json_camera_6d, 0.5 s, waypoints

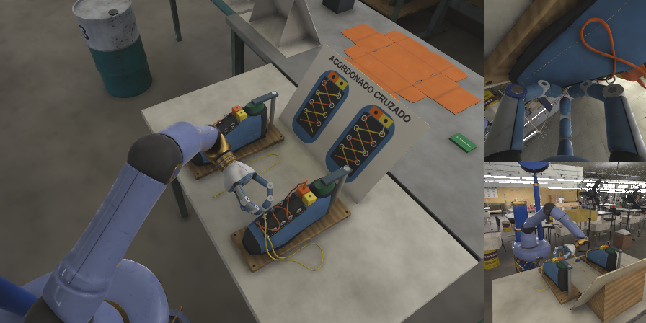R 54 129 846, 59 78 -23, 40 -53 -75, 12, tips 0 -14 133, 12 7 133, -12 7 132. Base. Camera 856, 0 -61 -79
{"arm": {"position": [0.054, 0.129, 0.846], "rotation": [0.703, -0.346, 0.621, 0.403, -0.526, -0.749], "gripper": 0.012, "thumb": [0.000, -0.014, 0.133], "index": [0.012, 0.007, 0.133], "middle": [-0.012, 0.007, 0.132]}, "base": [0.000, 0.000, 0.000]}

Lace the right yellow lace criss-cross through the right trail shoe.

{"arm": {"position": [0.058, 0.137, 0.844], "rotation": [0.703, -0.349, 0.620, 0.403, -0.524, -0.751], "gripper": 0.005, "thumb": [0.000, -0.009, 0.133], "index": [0.007, 0.004, 0.133], "middle": [-0.008, 0.004, 0.132]}, "base": [0.000, 0.000, 0.000]}
